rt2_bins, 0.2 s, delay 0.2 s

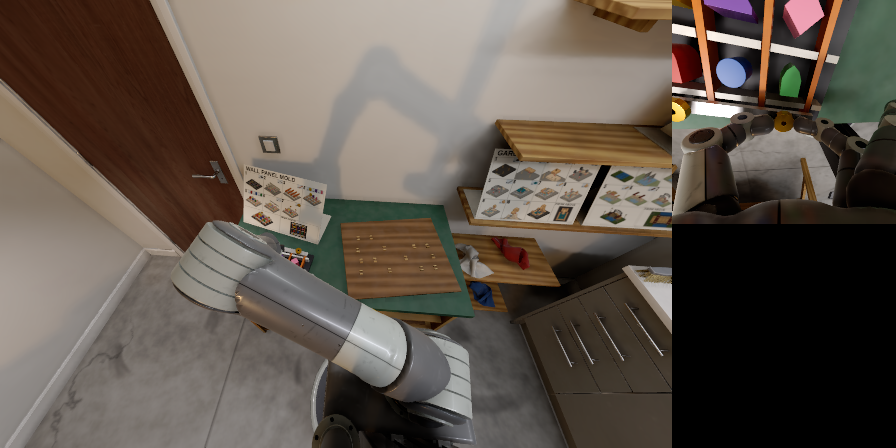R 351 405 916, 0 -6 -100, -4 -100 6, 23, tips 0 -24 157, 30 126 156, 0 22 159, -30 127 155. Base. Camera 14 164 1792, 60 6 -79, 9 -100 0

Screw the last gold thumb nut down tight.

0 128 128 134 128 128 128 190 128 125 128 128 127 128 128 131 128 128 127 129 128 128 128
